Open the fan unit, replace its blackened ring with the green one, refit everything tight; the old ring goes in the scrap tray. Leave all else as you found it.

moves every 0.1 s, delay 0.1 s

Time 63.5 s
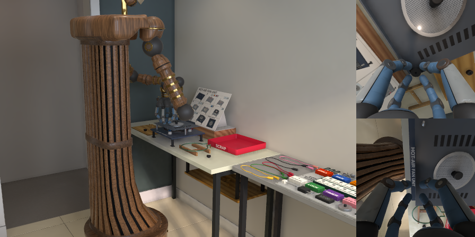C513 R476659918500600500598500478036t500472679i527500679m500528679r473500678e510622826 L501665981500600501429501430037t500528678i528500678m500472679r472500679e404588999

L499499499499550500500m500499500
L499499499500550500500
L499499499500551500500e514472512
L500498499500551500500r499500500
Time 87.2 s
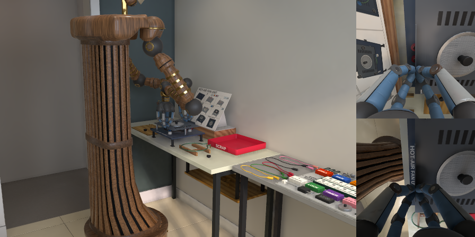C513 R476666918500600500598500478004t500488678i511500678m500511678r488499678e523615827 L515666966500600500478500402003t500512678i512500678m501489678r489501678e420595999

R499489499e510493507 L499489499
R500488500i473499481r525503482e511493508 L499487500
R498487501e511493510 L498487501
R494486507e510493519 L494486507i475501483m498529479r526499482
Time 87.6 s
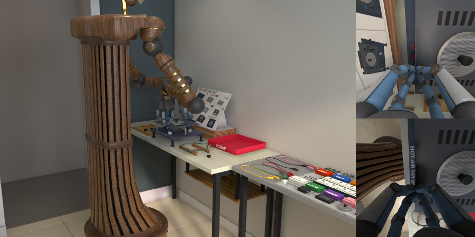C513 R476662918500600500598500478004t500488678i511500678m500511678r488499678e527612829 L515662967500600500478500402003t500512678i512500678m501489678r489501678e420594999

R489486517e508493530 L489485516
R484489528e497500539 L484489527
R480493536e486507543 L479493536
R477496539e481508544 L476496539
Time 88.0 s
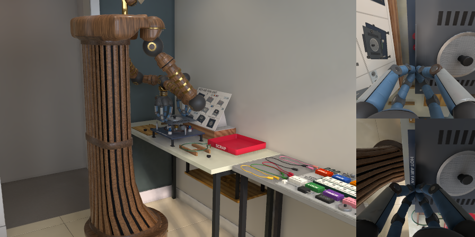C513 R471657927500600500598500478004t500488678i511500678m500511678r488499678e529610841 L511657976500600500478500402003t500512678i512500678m501489678r489501678e415591999

R476498540e481505543 L476498539
R477499540r526504482e482502542 L477498539
R478499539e484498542 L478498539
R478499539e485494541 L478498539
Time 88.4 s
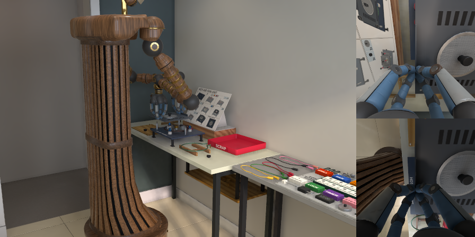C513 R461657946500600499598500478004t500488678i511500678m500511678r488499678e520613862 L501657995500600500478500402003t500512678i512500678m501489678r489501678e401589999

R478499539e486491540 L477498539
R478499539e487488540 L477498539
R478498539e487487540 L478499539
R478498540e485485539 L478498539t500481488i476501484m497529479
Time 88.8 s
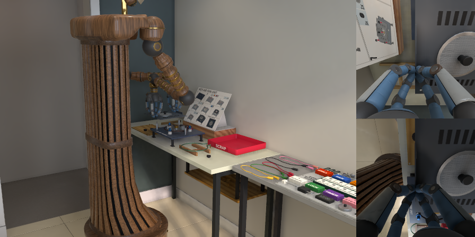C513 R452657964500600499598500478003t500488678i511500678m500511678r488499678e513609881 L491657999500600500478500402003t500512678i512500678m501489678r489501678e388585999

R478498539e484483538 L478497539501500500500
R479499539e483482537 L478498539
R480500539e481481535 L480499539
R485500541i472498480m499472481r526505482e481480534 L485500541
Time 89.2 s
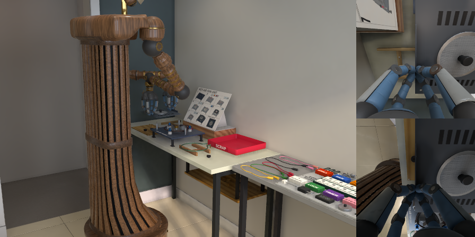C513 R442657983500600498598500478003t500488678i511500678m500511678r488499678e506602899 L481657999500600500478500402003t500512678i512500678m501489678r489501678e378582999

R492502543e482479531 L491503543
R504507542e486480526 L503507541
R515510539e491482520 L515509538
R526512533e493489513 L525512533r525498483
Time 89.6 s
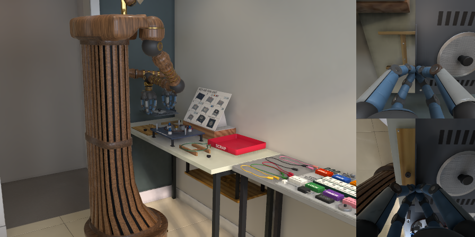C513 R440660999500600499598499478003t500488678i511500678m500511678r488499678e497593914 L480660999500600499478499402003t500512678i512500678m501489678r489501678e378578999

R533514528 L532513528
R536516523 L535514523
R536517521 L534516521e551495498
R534521519 L532521520e552496494
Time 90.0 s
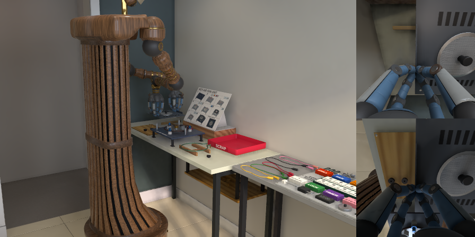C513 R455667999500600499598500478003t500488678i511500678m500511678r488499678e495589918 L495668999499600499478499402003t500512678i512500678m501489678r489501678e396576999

R530526517 L528525518e552500489
R521530511 L518529511e543504486
R511530504 L509528505e532507486
R505524499r526506482 L503523500e522507488
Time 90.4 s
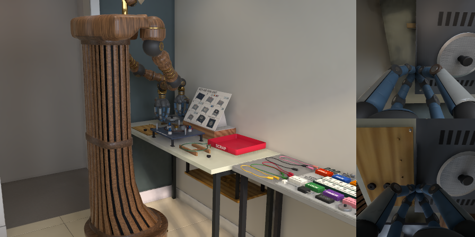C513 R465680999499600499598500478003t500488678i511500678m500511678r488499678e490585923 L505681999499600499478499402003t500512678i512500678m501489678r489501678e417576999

R502516498 L500515498t500481487i477500484
R502511498 L499510498
R502509497 L500508498
R502504497 L500503498501500500500
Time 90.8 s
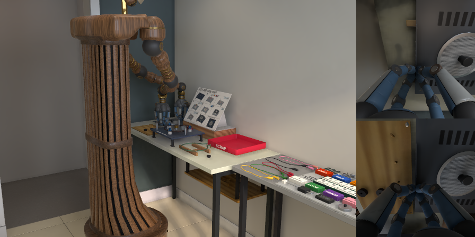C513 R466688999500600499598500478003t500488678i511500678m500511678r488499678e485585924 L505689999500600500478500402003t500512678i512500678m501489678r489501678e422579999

Li477501485m496530478
R502498498 L499497499
Rt501518489r526507481 L499497499
R502499498t501513492i478498485m499478486r520504486 L499498499t500485491i483500489m497523484r519499488
Rt500505498i492499496m500492496r507502496 Lt500495497i494500496m499508495r507500496
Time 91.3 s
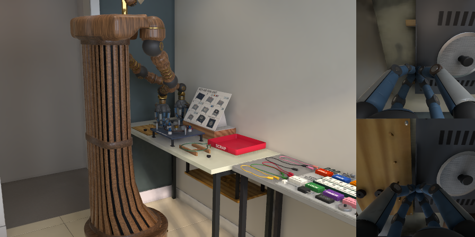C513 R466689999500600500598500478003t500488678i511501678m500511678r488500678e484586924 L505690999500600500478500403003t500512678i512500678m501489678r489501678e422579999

Rt500499500i501500500m500501500r499500500 Lt500501500i501500500m500499500r499500500
Rt500499500i501500500m500501500r499500500 Lt500501500i501500500m500499500r499500500
Rt500498499i501500499m500501499r498500499 Lt500502500i501500500m500499500r498500500
Rt500498499i502500499m499502499r498501499 Lt500502499i502500499m499498499r498499499
Rt500494500i506499500m499507500r494501500 Lt500506500i505500500m499493500r493499500
Rt500487500i514499500m499514500r486501501 Lt500513500i511500500m498485499r486499500
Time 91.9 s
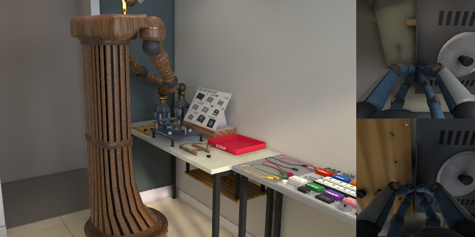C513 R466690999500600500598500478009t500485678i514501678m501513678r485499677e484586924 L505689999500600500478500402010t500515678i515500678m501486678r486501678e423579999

Rt500487500i516499500m499516500r485501501 Lt500516501i511500501m499485501r486499501
R501498498t500492500i515500501m500515501r491501501 Lt500515501i509500501m499490501r491499501
Ri506500501m500506501r497500501 Lt500510501m500496501
Ri500500501m500501501
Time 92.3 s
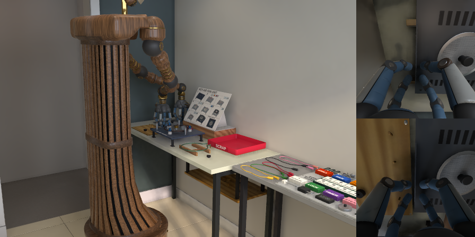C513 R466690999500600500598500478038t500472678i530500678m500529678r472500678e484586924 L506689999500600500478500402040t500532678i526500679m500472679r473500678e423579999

Rt500501500m500498500 Lt500498500
Ri498500500m500498500
Ri498500500 Lt500496500
Lt500496500
Lt500497499i493500497m500507497r507500497
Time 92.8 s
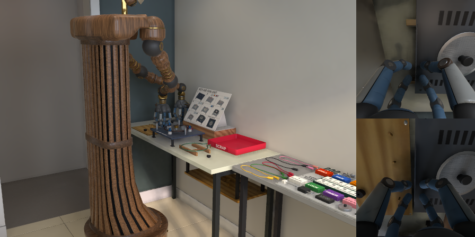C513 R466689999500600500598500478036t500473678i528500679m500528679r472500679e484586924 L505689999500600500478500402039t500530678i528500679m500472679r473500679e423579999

Lt500491495i484500492m500517492r516500492
Lt500487493i478500488m500522488r521500488
Lt500490495i486500492m500514492r514500492
Lt500497499i493500498m500506498r506500498
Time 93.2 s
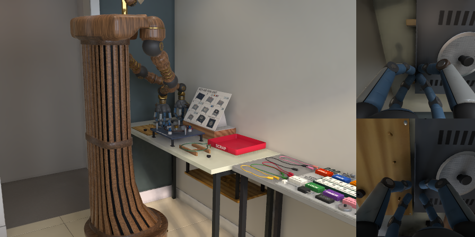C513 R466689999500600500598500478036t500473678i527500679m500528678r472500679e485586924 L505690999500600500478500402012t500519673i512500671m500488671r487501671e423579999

Ri501500501 Lt500510507i519500509m500481509r482498509
Li522500510m500478510r479498510
Li522500509m500478509r478498509
Li506500502m500494502r494500502
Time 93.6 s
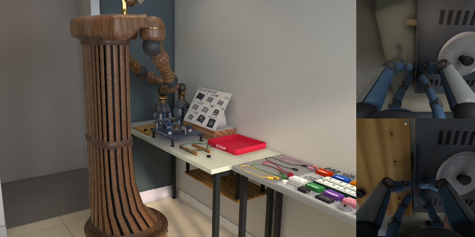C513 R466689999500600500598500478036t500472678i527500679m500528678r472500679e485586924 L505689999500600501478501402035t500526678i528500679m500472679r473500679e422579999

R500499497i502500500 L500499498t500501500i498500499m500503499
R501499497 L500499497i495500498
Lr501500500
Ri502500501 Li498500499m500502499
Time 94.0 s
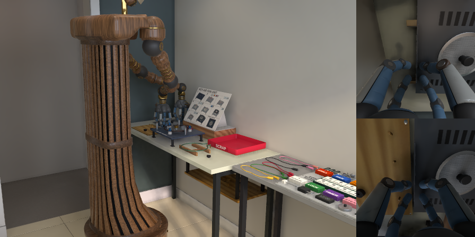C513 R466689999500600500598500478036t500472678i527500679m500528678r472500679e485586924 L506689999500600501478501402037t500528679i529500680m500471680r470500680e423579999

hold
L499499498r501501499
R500490498
R500476498500498500500
R501462498500495500500i499500500
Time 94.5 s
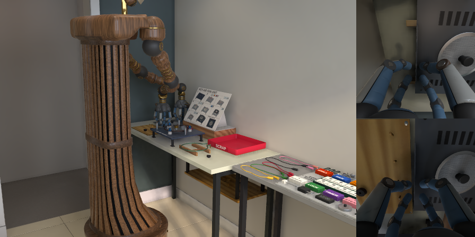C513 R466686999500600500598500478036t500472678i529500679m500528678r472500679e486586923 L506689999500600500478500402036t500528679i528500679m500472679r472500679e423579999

R500453498500492500500e520490501
R500449494500490500500e523489500 L499493498
R501449486500489500500e525493495 L499482498
R500459473499488500500e527501487 L495471496
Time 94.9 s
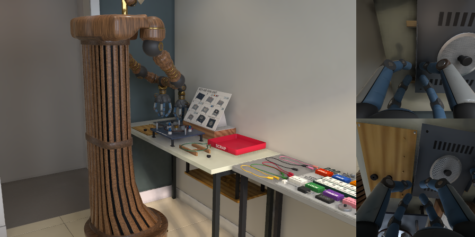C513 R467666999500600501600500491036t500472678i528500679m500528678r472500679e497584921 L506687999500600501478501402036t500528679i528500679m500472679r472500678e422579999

R500473458499487500500e528510478 L489465491
R500486449498486500500e527517470 L478466484
R500494446498486500500e524518468 L468470478499500500500
R499499445498486500500e521519466 L461478473e451503506
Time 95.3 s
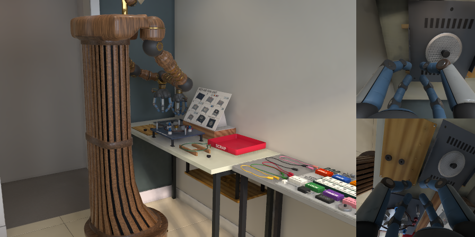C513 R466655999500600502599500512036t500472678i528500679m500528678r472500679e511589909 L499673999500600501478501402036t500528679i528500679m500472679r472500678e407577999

R500499445498485500500e520517465 L459482472e452503502
R501500444498485500500e519515465 L458484472e454505498
R501500444498485500500e517513465 L459485471e456505495
R501500445498484500500e519509466 L462486468e459504493
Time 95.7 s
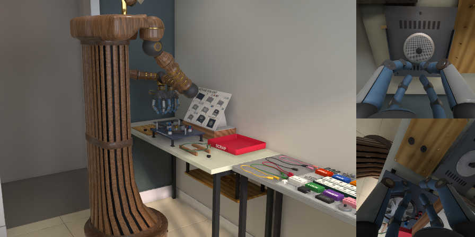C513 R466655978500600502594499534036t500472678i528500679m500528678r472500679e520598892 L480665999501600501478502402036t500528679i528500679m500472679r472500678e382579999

R503499446498484500500e529495471 L465486464e463504492
R508500446498484500500e532490470 L474487458e473505491
R514500447498483500500e529492465 L489490452e487507492
R520500449498483500500t500494501i506500500m500506501r494500500e528492461 L504494450e502509495
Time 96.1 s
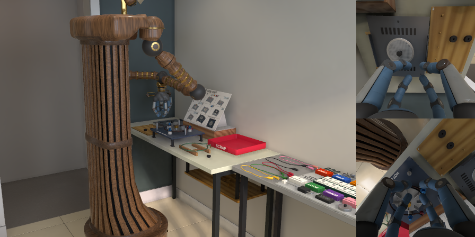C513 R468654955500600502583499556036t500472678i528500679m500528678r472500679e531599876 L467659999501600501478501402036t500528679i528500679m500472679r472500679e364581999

R528500452498483500500t500488501i511500500m500512501r488500500e529488459 L516497451e516510497
R531501455498483500500t500484500i516500500m500516500r484500500e530483458 L524498453t500499500i499500500m500501500r501500500e525511498
R533501456498484500500t500483500i518500500m500518500r482500500e529479457 L526499454t500495498i492500497m500508497r507500497e530512498
R533500456498484500500t500482500i519500500m500519500r481500500e528476455 L527499455t500498500i498500500m500502500r501500500e531512497
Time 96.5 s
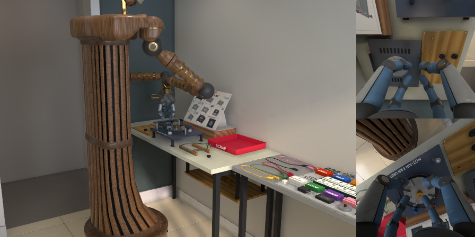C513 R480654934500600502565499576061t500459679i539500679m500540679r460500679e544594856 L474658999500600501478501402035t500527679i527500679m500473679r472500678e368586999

R533500457499483500500t500482500i519500500m500519500r481500500e526472454 L527500455t500496499i494500498m500506498r505500498e533511496
R533500457499483500500t500482500i519500500m500519500r481500500e524469453 L526499455t500492496i488500494m500512494r512500494e535511495
R533500456498484500500t500482500i519500500m500519500r481500500e521467452 L526499454t500501501i502500501m500498501r499500502e536511493
R532500456499485500500t500482500i519500500m500519500r481500500e517464451 L527499455r496500503e537510492
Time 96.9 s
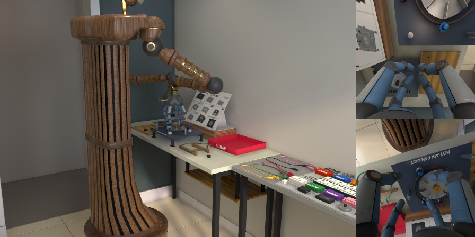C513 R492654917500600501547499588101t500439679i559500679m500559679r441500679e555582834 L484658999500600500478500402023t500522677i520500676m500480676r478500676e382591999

R533500457499485500500t500482500i519500500m500519500r481500500 L527499456e538509491
R533500457499485500500t500483500i519500500m500519500r481500500 L527500456e539509489
R532499458499485500500t500483499i519500499m500519499r481500499 L526500456e539508487
R532499458499486500500t500481499i519500499m500518499r481500499 L526499456e539507486
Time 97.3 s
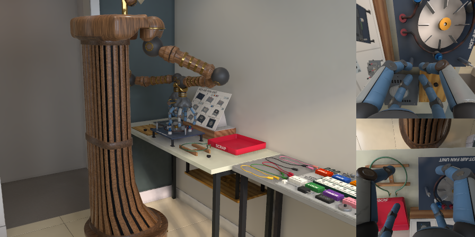C513 R509655895500600500521500598152t500414679i585500680m500585680r415500679e561565811 L498658977499600500478500402031t500525679i525500679m500475679r475500679e399595999

R532499458499487500500t500483499i519500499m500518499r482500499 L526499456e540506485
R532499458500487500500t500486500i516500500m500516500r484500500 L526500456e540505483
R531499458500487500500t500492500 L525500456e539504481
R531499458499488500500t500495500 L525500457e538502480
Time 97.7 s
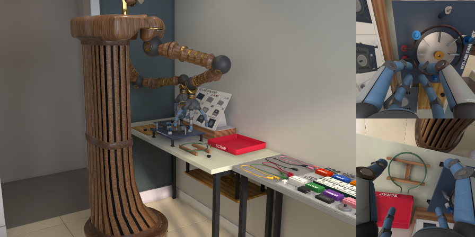C513 R521655879500600500502500600191t500395679i606500679m500605679r395500678e560546790 L509658959499600500478500402031t500525679i525500679m500475679r475500679e417598999

R531499459499489500500 L525502457e538501478
R530499460500489500500 L520508465e529502480
R529499462500490500500 L512515479e516504486
R521499472500493500500t500501500 L504514491
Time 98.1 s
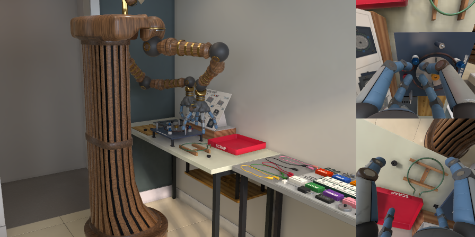C513 R537655857499600500482500598196t500390678i610500679m500610679r390500679e554527774 L520661940499600501478500402031t500525679i526500679m500475679r475500679e432598997

R508498488
R500499498499499499500
hold
L499500501
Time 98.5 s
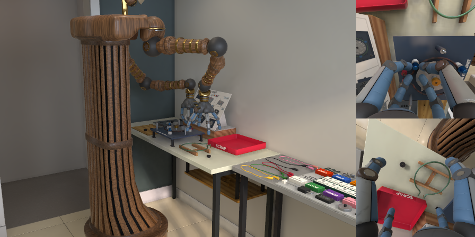C513 R541654852500600500477500597196t500391679i610500679m500610679r390500679e551520770 L521664938500600500478500402031t500525679i526500679m500475679r475500679e433600995

R499499500
hold
R498499502 L499500501
R497499502
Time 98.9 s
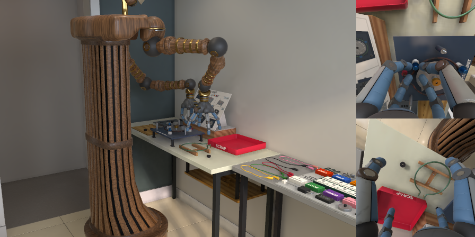C513 R541655852500600500477500597196t500391679i610500679m500610679r390500679e552520770 L521664938500600500478500402031t500525679i526500679m500475679r475500679e433600995

hold
L498499501
hold
hold
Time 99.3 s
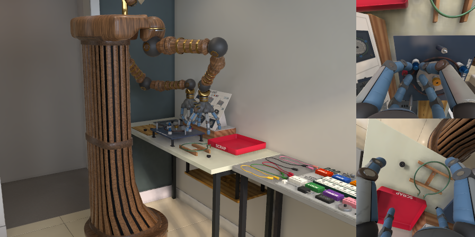C513 R541655852500600500477500597196t500391679i610500679m500610679r390500679e552521771 L521664939500600500478500402031t500525679i526500679m500475679r475500679e433600995

hold
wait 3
L499506500
L499513500
L498513500
